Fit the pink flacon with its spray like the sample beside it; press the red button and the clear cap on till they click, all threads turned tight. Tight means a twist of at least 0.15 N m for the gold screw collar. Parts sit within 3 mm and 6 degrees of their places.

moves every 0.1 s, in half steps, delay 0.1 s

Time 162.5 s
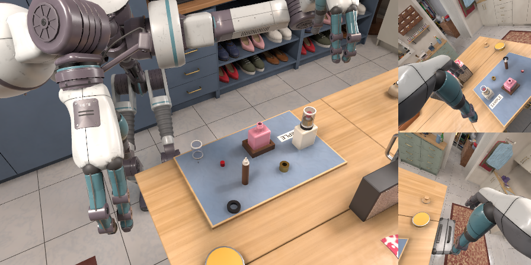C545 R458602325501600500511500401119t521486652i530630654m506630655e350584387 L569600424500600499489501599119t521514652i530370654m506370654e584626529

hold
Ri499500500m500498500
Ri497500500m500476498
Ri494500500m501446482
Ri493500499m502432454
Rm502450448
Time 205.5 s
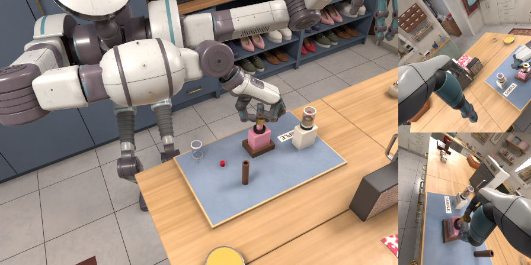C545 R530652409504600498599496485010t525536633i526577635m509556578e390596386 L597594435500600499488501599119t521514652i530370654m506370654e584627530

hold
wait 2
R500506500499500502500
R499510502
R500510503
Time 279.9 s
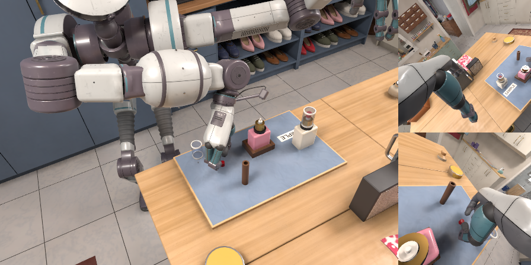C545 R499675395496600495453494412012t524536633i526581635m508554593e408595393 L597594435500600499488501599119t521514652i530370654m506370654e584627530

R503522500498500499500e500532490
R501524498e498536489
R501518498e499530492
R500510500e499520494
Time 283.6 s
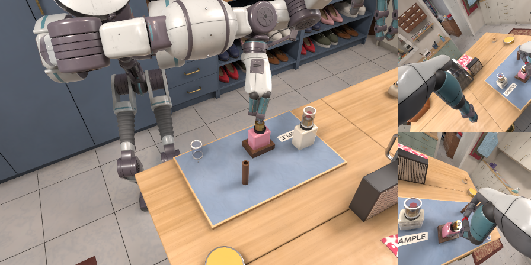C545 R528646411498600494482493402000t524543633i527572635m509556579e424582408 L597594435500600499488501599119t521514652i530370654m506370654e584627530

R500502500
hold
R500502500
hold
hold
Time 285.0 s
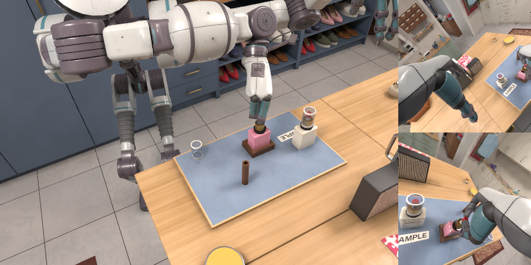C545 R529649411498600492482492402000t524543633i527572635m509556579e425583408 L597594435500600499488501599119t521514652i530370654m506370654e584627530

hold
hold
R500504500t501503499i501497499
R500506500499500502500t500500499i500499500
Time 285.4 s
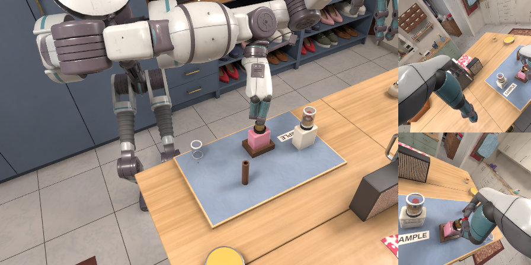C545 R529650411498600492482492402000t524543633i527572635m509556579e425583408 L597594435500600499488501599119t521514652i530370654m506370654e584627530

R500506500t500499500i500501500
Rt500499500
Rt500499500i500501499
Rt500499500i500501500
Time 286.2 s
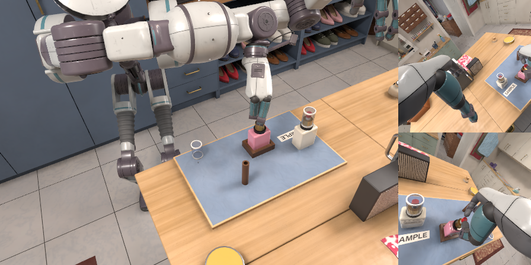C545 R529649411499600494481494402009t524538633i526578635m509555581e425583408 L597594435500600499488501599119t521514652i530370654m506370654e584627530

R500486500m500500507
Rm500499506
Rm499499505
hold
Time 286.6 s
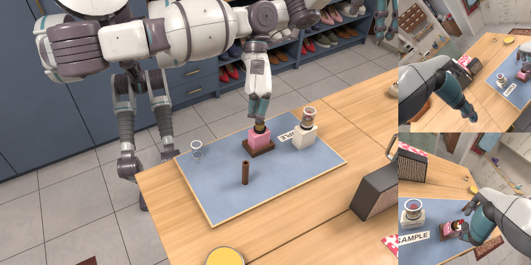C545 R528646411500600499479499402010t524536633i526580635m509555590e424583407 L597594435500600499488501599119t521514652i530370654m506370654e584627530

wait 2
Rt500503500i500496500
Rt501505500i501495500
Ri501495500
Rt500503500i500495500
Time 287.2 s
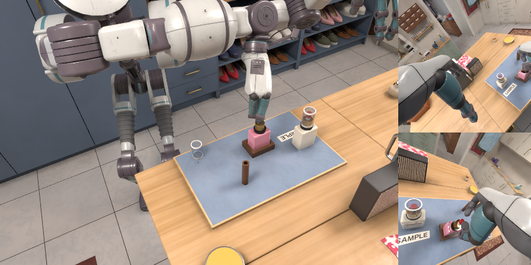C545 R528646411500600499479499402006t524539633i526577635m508554592e424583407 L597594435500600499488501599119t521514652i530370654m506370654e584627530

Rt500502500i500495500
Rt500502500i501495500
Rt500503500i501495500
Rt500504500i501495500
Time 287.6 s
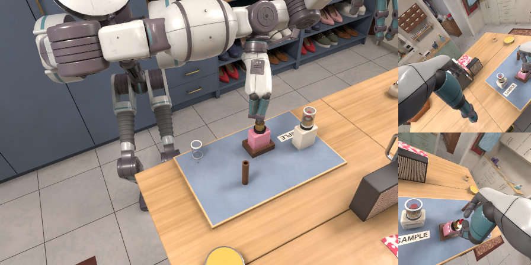C545 R528646411500600499479499402000t524542633i527571636m508554592e424583407 L597594435500600499488501599119t521514652i530370654m506370654e584627530

Rt500504500i500495500
Rt500504500
R500502500t500504500
R502506501t500504500
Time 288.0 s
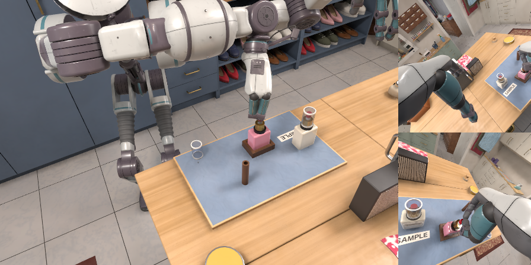C545 R528646411500600499479499402000t524546633i528566636m508554592e424583407 L597594435500600499488501599119t521514652i530370654m506370654e584627530

R502512501t500501500
R500514500t500502498i500497498m500500499
R500516500m501500497
R500518500t500502499m501500496
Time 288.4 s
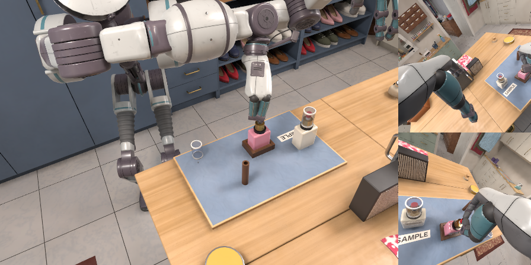C545 R529648411500600499479499402000t524548634i528565635m508554592e424584407 L597594435500600499488501599119t521514652i530370654m506370654e584627530

R502522501t501503499i501496499m500500496
R502526501502500501500t501505499i501495499m500500496
R502528501m500500496
Rm500500496
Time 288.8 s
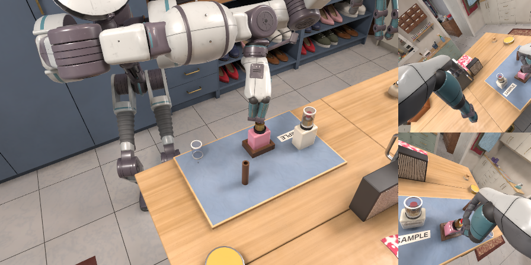C545 R528649411501600498479499402000t524549632i528564633m509554588e424585406 L596593435500600499488501599119t521514652i530370654m506370654e584627530

Rm500500496
Rm500500496
hold
R503516502t501502500i500498501
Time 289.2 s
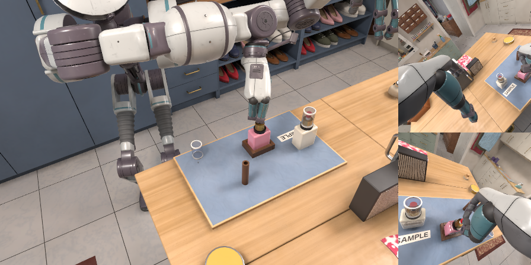C545 R528649411501600499479499402000t524549632i529564633m509554582e424585406 L596594435500600499488501599119t521514652i530370654m506370654e584627530

R503498502t500492502i498510502m500500504
R484486501500502503500t500481502i497522502m500499509
R451482496499508502500t500478501i496526501m500500511e464476488
R422490492499514502500e446452490
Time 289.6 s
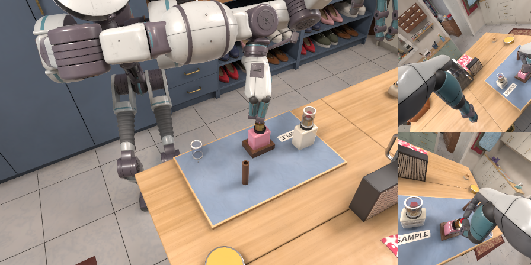C545 R526647411500600499478499403008t524538634i526578635m509553587e421582405 L597594435500600500488500599119t521514652i530370654m506370654e584627530

R406506490499518502500e438456487
R403518490499520502500t500497500e439478478
R406528490499522502500e441496472
R407532488500524503500
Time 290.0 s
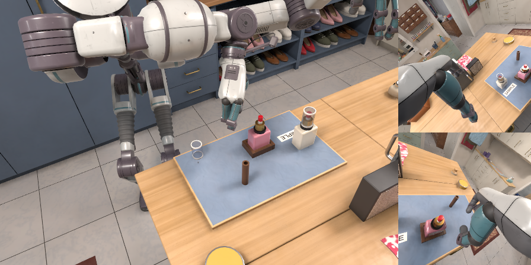C545 R509648409500600498467498406026t524526633i525591635m509554593e411577403 L596594435500600499488501599119t521514652i530370654m506370654e584627530

R407536491500524503500
R412540492500522503500e452526467
R422548492499520504500e461538466
R443552493499514504500
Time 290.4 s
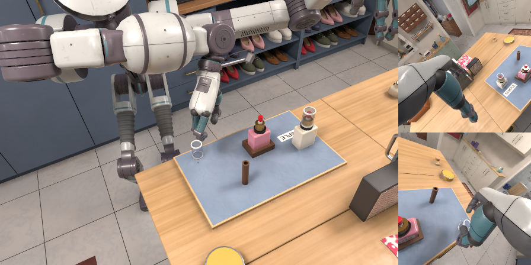C545 R490656407499600497452497412027t524525633i525591635m509554593e399579396 L597594435500600499488501599119t521514652i530370654m506370654e584627530

R469546495500510503500
R488530499
R497514500
hold
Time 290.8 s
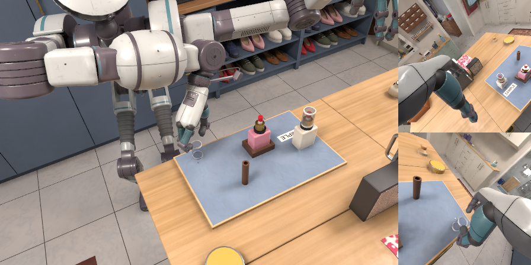C545 R482665406498600497446496416027t524525633i525591635m509554593e395585392 L597594435500600499488501599119t521514652i530370654m506370654e584627530

hold
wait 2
R500500500
hold
R498508499
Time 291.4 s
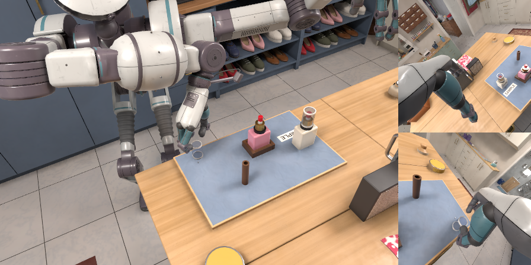C545 R482665406497600497446496416027t524525633i525591635m509554593e396585392 L597594435500600499488501599119t521514652i530370654m506370654e584627530

R498522499498502499500
R498530499
R499526502
R499518502
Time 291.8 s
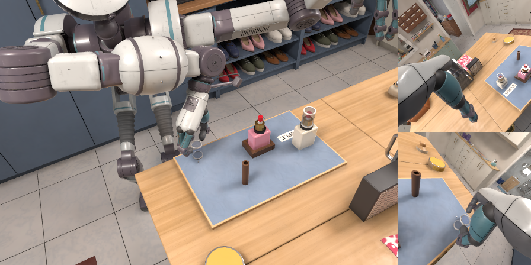C545 R482670406498600497445496417027t524525633i525591635m509554593e396587392 L597594435500600499488501599119t521514652i530370654m506370654e584627530

R502510501
hold
hold
R500500500
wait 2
Rt500504500i501497500
Rt500505500i501495500
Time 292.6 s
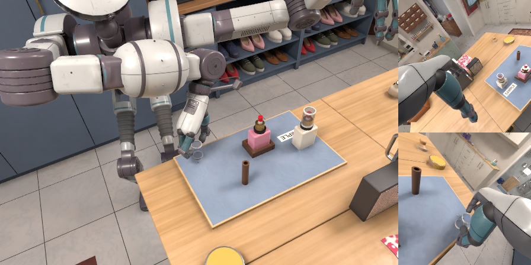C545 R482671406498600496445496417027t524525633i525591635m509554593e397588391 L597594435500600499488501599119t521514652i530370654m506370654e584627530

hold
Rt500503500i500495500
Rt500502500i500495500
Ri500495500
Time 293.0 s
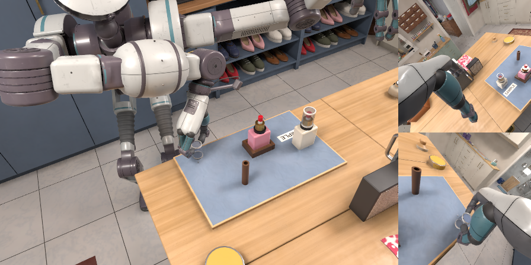C545 R482671406498600496445496417019t524531633i525585635m509554593e397588391 L597594435500600499488501599119t521514652i530370654m506370654e584627530

Rt500502500i501495500
Rt500503500i500498500
Rt500501499i500498499m500500499
Rt501504498i501496498m500500496
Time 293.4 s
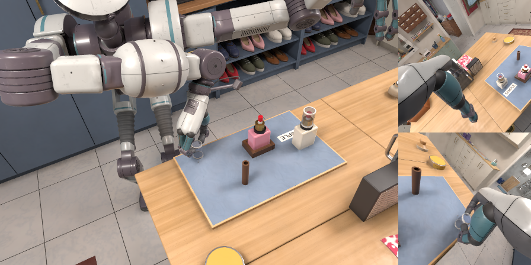C545 R482671406498600496445496417015t524532634i526582635m509554593e397588391 L597594435500600499488501599119t521514652i530370654m506370654e584627530

Rt500506497i501492497
Ri501493497m500500496
R503488500499498502500t500508498i501491497m500500496
R504468501499496502500m500500496
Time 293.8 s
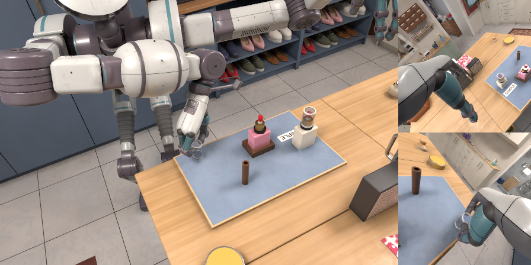C545 R482671406498600496445496417014t524533633i526581635m509554588e397588391 L597594435500600499488501599119t521514652i530370654m506370654e584627530

R520448503500492500500m500500496
R542432504500488500500m500500496
R561426505500484500500
R574428507500482500500m500500496
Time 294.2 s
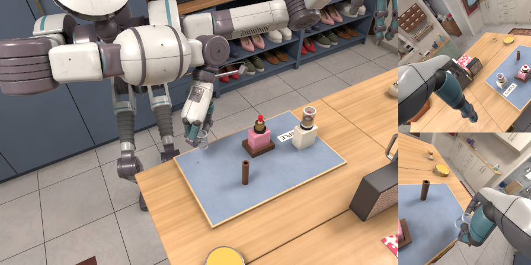C545 R488659407497600496451495413014t524533633i526581635m509554583e398583394 L596594435500600500488501599119t521514652i530370654m506370654e584627530

R581432508500478500500
R586436508498476499500
R586440508500478497500m500501498
R587442510500478497500
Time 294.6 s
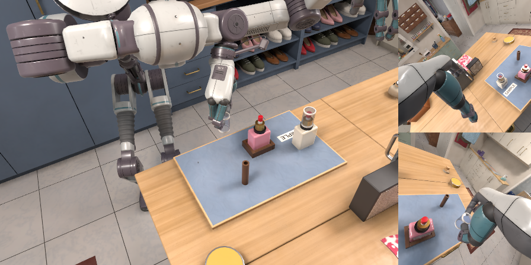C545 R505645409498600496465495406014t524534633i526581635m509554580e407578400 L597594435500600500488501599119t521514652i530370654m506370654e584627530

R588450508500480497500
R591462508498482499500
R577482507498484499500
R551506505500490497500
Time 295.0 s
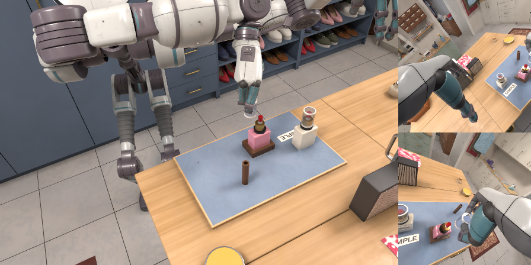C545 R524635410498600496478495402014t524534633i526581635m509555578e418575408 L597594435500600500488501599119t521514652i530370654m506370654e584627530

R524516501500494497500
R507512498
hold
R500502500
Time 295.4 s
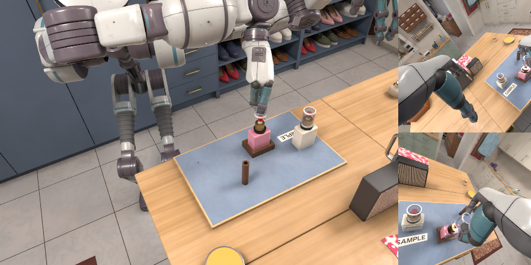C545 R529637411499600495482495402014t524534633i526581635m509555578e423577410 L597594435500600499488501599119t521514652i530370654m506370654e584627530

hold
hold
hold
hold
R500506500503500500500
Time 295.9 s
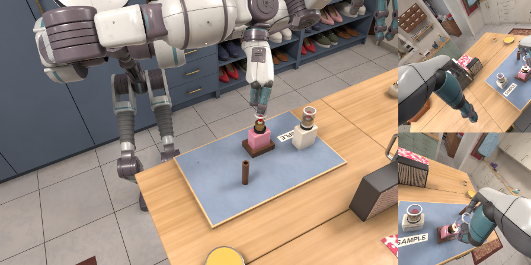C545 R529638411499600495482495402014t524534633i526581635m509555578e423577410 L597594435500600499488501599119t521514652i530370654m506370654e584627530

R502514501
R500520500
R500524500
R500524500
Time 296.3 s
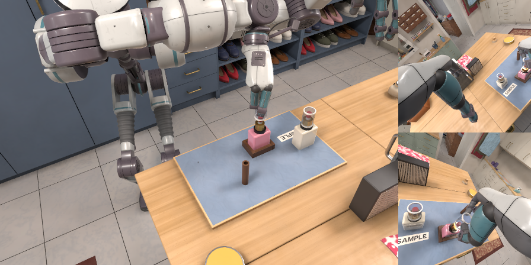C545 R529641411499600497482497402014t524534633i526581635m509555578e423579409 L597594435500600499488501599119t521514652i530370654m506370654e584627530

R500522500
R500516500
R500510500
R500508500
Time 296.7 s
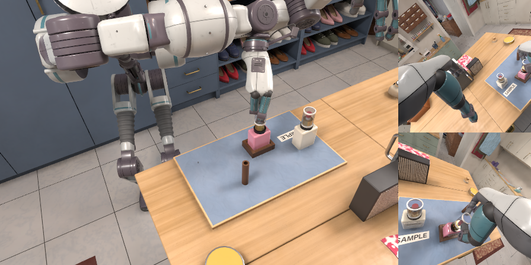C545 R529645411499600496482496402014t524534633i526581635m509555578e424580409 L597594435500600499488501599119t521514652i530370654m506370654e584627530

R500506500
R500506500
hold
hold
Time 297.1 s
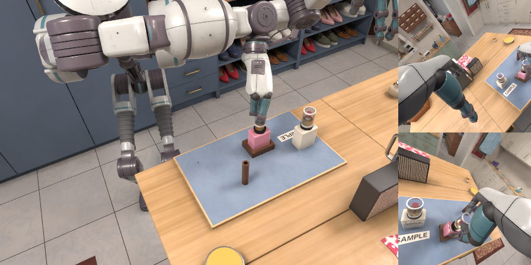C545 R529646411499600497482496402014t524534633i526581635m509555578e424581408 L597594435500600499488501599119t521514652i530370654m506370654e584627530

hold
R500508500
R500518500
R500520500
R500514500
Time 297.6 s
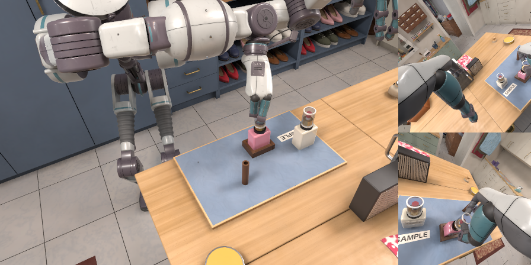C545 R529648411499600497482497402014t524534633i526581635m509555578e424582408 L597594435500600499488501599119t521514652i530370654m506370654e584627530

R500508500
R499504502
hold
R500502500
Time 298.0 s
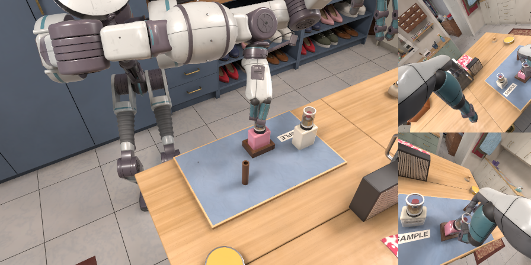C545 R529650411499600496482496402014t524534633i526581635m509555578e424583408 L597594435500600499488501599119t521514652i530370654m506370654e584627530

hold
hold
R500502500500504500500t501505498i501494498
R500502500500506500500t500502499i500498499
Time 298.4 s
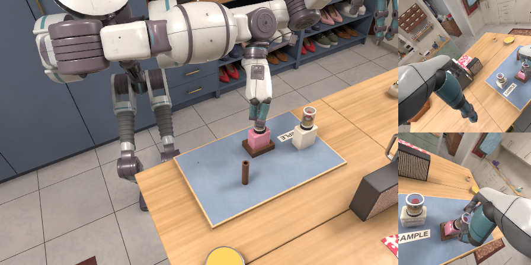C545 R529650411499600497482496402014t524534633i526581635m509555578e424583408 L597594435500600499488501599119t521514652i530370654m506370654e584627530

R502502501500506500500t500499500i500501500
R502500501
R500488500t500498500
R498476499503500500500i500501500
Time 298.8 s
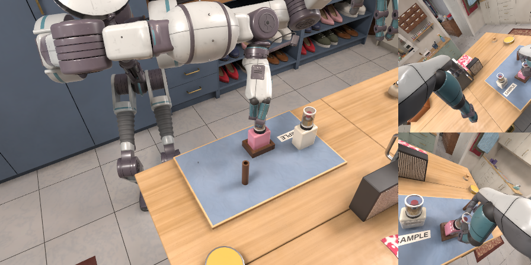C545 R529650411499600496479496402016t524533633i526583635m509555578e425583408 L597594435500600499488501599119t521514652i530370654m506370654e584627530

R498468499t500497500i500503500
R498470499503500500500t500494500i499506500m500499504
R500482500t500495500m500498508
R500494500t500499500m500499511
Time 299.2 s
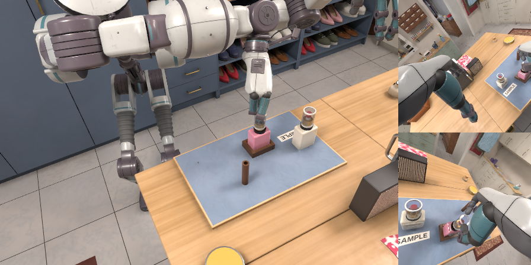C545 R529645411500600498479498402021t524529633i526585635m509555579e424581409 L597594435500600499488501599119t521514652i530370654m506370654e584627530

hold
Rm500501506
Rm500501504
hold
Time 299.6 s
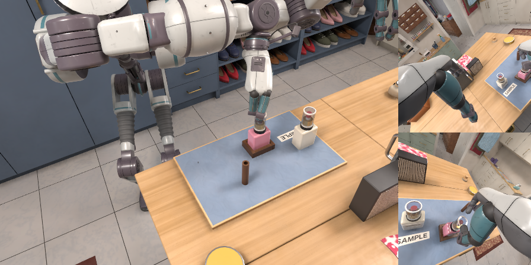C545 R529644411500600498479498402023t524528633i525589635m509554590e424580409 L597594435500600499488501599119t521514652i530370654m506370654e584627530

Rt500504500i501496500
R502500501500504500500t500507500i501493500
R502500501500506500500t500510500i501490500
Rt500509500i501489500
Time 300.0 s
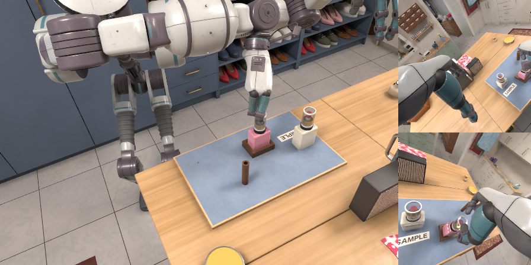C545 R529644411500600498477498403016t524533633i526584635m509555593e424580409 L597594435500600499488501599119t521514652i530370654m506370654e584627530

R500500500500502500500t500507500i501490500
Rt500505500i501495500
Rt500504500i501496500
R498500499500502500500t500494499
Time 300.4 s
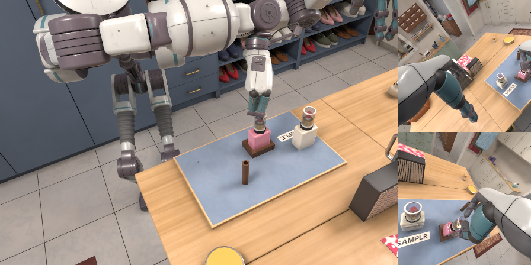C545 R529644411500600498476498403002t524542634i527574635m509555593e425580409 L597594435500600499488501599119t521514652i530370654m506370654e584627530

R500502500t500497499i500495499m500500498
R500506500t499500500i500499500m499500500
R500510500t500503500i500501500
R500512500t500505500m500500501
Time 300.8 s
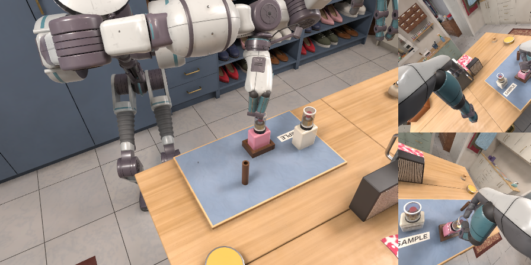C545 R529645411500600498475498403002t524540633i527570635m508555592e425581409 L597594435500600499488501599119t521514652i530370654m506370654e584627530

R500516500t501501500i500500499
R500518500t500503499i500497499m500500498
R500522500t500504498i500495498m500499496
R503526500
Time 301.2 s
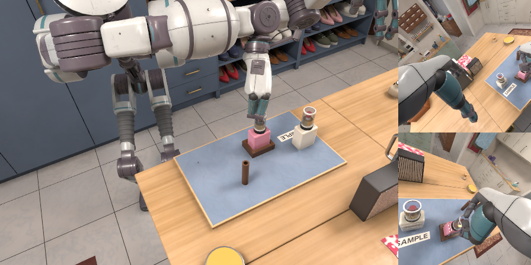C545 R528646411500600498475498403000t524544631i528568633m508554591e425582409 L596594435500600499488501599119t521514652i530370654m506370654e584627530

R503526500m500500496
Ri500501503m500500496
Rm500500496
hold
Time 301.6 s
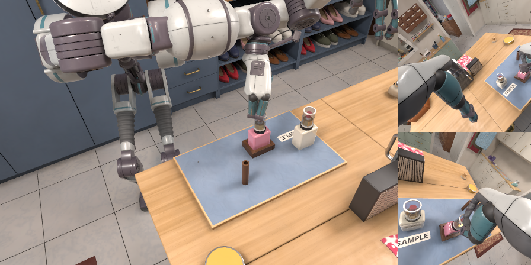C545 R529647411501600498475498403000t524547629i528566631m508554586e425582409 L596594435500600499488501599119t521514652i530370654m506370654e584627530

Rm500500496
R501526498
R501530498m500500496
R502532501
